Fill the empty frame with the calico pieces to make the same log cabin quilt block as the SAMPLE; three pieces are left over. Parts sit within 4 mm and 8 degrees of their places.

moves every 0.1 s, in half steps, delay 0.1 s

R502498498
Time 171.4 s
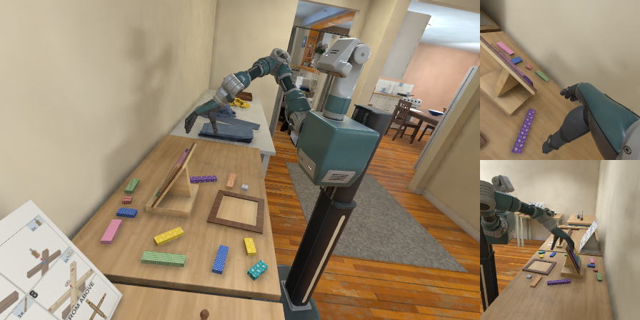C525 R473581470500600499402500480096t515488623i521606624m504606625r487607622l472604602e545506538

hold
Ri501500500r500489501l500498501
Ri502500500m501500500r500458494l502476507
Rm502500500r502436467l506446496
Rm502500500r503447447l507438468
Ri501500500r502476454l504461454
Rr501496475l502487462
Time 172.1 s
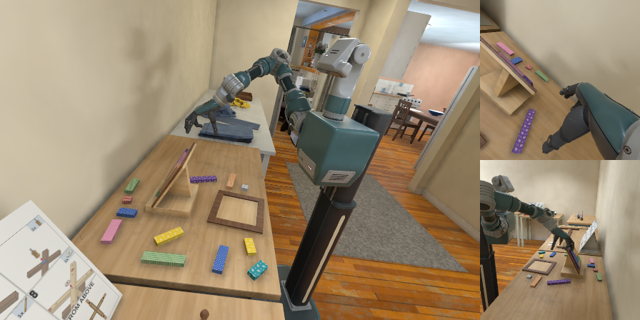C525 R473581470500600499402500480096t515488623i523606624m506606625r489543592l477552599e545506538

Rl500501484
Rr500500497l501500495
R502498498
R502490498l500500498e500494502
R502478498r500500499l500500499e500482502
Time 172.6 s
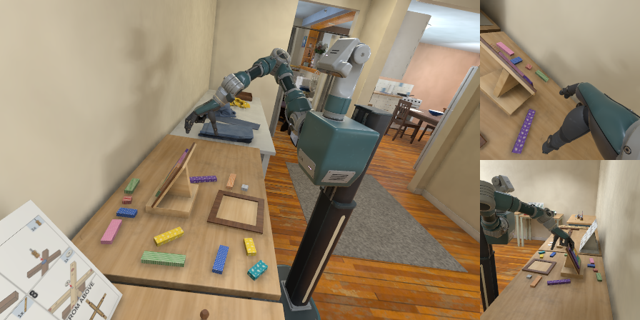C525 R473581470500600499402500480096t515488623i524605624m506606625r490540567l479539561e545506538

R504468499l500500499e500472502
R504462499e500464502
R502454498e502460502
R502446496e504460502
R502450496e504462502
